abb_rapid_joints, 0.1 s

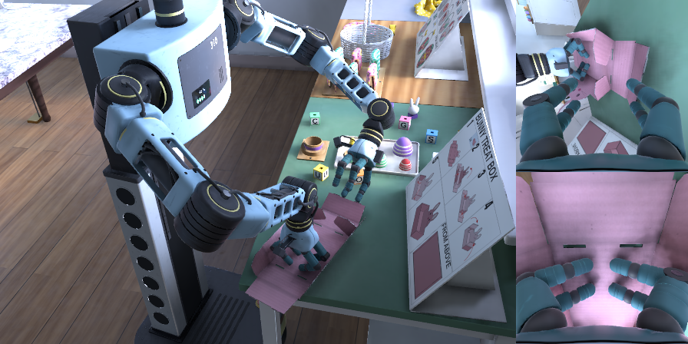R joints 67 30 -111 103 61 -65 -83, 356 -88 732, 1 -1 -100, -97 24 -1, 17, tips 19 -17 107, 19 16 106, -19 16 106, -19 -16 106. L joints 40 50 -66 87 119 -62 -93, 414 115 824, -18 -80 -58, 14 56 -82, 65, tips 18 41 131, 19 -41 131, -19 -41 131, -19 51 129. Torso joints 713. Base. Camera 646 -874 1648, -35 72 -60, 92 39 -7
T_ROB_R: MoveAbsJ [67.4,30.3,-111.4,102.7,60.6,-64.8,-83.2], vmax, fine, tool0;
T_ROB_R: g_MoveTo 17.5;
T_ROB_R: Set_thumb [18.7,-17.3,106.8];
T_ROB_R: Set_index [18.6,16.3,106.5];
T_ROB_R: Set_middle [-18.6,15.8,106.2];
T_ROB_R: Set_ring [-18.6,-16.4,106.4];
T_ROB_L: MoveAbsJ [39.7,49.9,-65.6,86.5,118.5,-62.4,-93.3], vmax, fine, tool0;
T_ROB_L: g_MoveTo 65.0;
T_ROB_L: Set_thumb [18.3,40.7,131.1];
T_ROB_L: Set_index [18.6,-40.5,131.1];
T_ROB_L: Set_middle [-18.6,-40.9,131.1];
T_ROB_L: Set_ring [-18.6,50.9,128.9];
Set_torso [712.7];
Set_base [0.0,0.0,0.0];

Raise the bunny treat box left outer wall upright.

T_ROB_R: MoveAbsJ [66.5,29.6,-111.6,101.0,61.0,-63.7,-84.2], vmax, fine, tool0;
T_ROB_R: g_MoveTo 21.3;
T_ROB_R: Set_thumb [18.6,-18.7,108.7];
T_ROB_R: Set_index [18.6,18.8,108.4];
T_ROB_R: Set_middle [-18.6,19.0,109.1];
T_ROB_R: Set_ring [-18.6,-18.1,108.2];
T_ROB_L: MoveAbsJ [38.6,48.7,-64.1,83.5,122.1,-64.9,-96.7], vmax, fine, tool0;
T_ROB_L: g_MoveTo 65.4;
T_ROB_L: Set_thumb [18.3,40.9,131.1];
T_ROB_L: Set_index [18.6,-41.1,131.1];
T_ROB_L: Set_middle [-18.6,-41.5,131.1];
T_ROB_L: Set_ring [-18.6,27.9,130.9];
Set_torso [711.2];
Set_base [0.0,-0.1,0.0];
